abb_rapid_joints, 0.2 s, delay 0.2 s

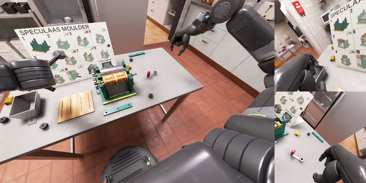R joints 135 81 -104 101 93 -74 11, 484 -434 1012, 0 0 -100, 99 16 0, 23, tips 15 20 125, 15 73 126, 6 44 74, -10 40 66, -21 40 59. L joints 124 36 -116 117 56 -100 130, 538 221 933, 30 14 -94, -61 -74 -30, 27, tips 16 -18 106, 16 -75 107, 6 -44 74, -10 -40 66, -22 -39 60. Torso joints 192. Base. Camera 140 -35 1266, 53 -29 -80, -40 -91 6
T_ROB_R: MoveAbsJ [135.0,81.4,-104.1,100.8,92.6,-74.0,11.1], vmax, fine, tool0;
T_ROB_R: g_MoveTo 23.5;
T_ROB_R: Set_thumb [14.6,20.2,124.6];
T_ROB_R: Set_index [15.1,73.4,125.9];
T_ROB_R: Set_middle [6.4,43.9,73.8];
T_ROB_R: Set_ring [-9.9,40.3,66.2];
T_ROB_R: Set_little [-21.2,39.6,59.1];
T_ROB_L: MoveAbsJ [123.9,36.1,-116.0,116.9,56.0,-99.7,130.0], vmax, fine, tool0;
T_ROB_L: g_MoveTo 26.5;
T_ROB_L: Set_thumb [16.3,-18.0,106.3];
T_ROB_L: Set_index [16.3,-75.4,107.1];
T_ROB_L: Set_middle [6.1,-43.6,74.2];
T_ROB_L: Set_ring [-9.8,-39.9,66.4];
T_ROB_L: Set_little [-21.5,-39.2,60.1];
Set_torso [191.5];
Set_base [0.0,0.0,0.0];

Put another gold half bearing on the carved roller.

T_ROB_R: MoveAbsJ [135.1,81.4,-104.1,100.8,92.6,-74.2,11.1], vmax, fine, tool0;
T_ROB_R: g_MoveTo 23.7;
T_ROB_R: Set_thumb [14.7,20.2,124.6];
T_ROB_R: Set_index [15.0,73.2,125.9];
T_ROB_R: Set_middle [6.5,44.1,74.2];
T_ROB_R: Set_ring [-9.9,40.0,65.6];
T_ROB_R: Set_little [-21.9,39.7,58.6];
T_ROB_L: MoveAbsJ [122.7,43.0,-117.8,101.9,61.6,-95.0,122.9], vmax, fine, tool0;
T_ROB_L: g_MoveTo 26.6;
T_ROB_L: Set_thumb [16.2,-18.5,106.3];
T_ROB_L: Set_index [16.3,-76.4,107.1];
T_ROB_L: Set_middle [6.1,-43.6,74.3];
T_ROB_L: Set_ring [-9.8,-40.0,66.5];
T_ROB_L: Set_little [-21.3,-39.2,60.2];
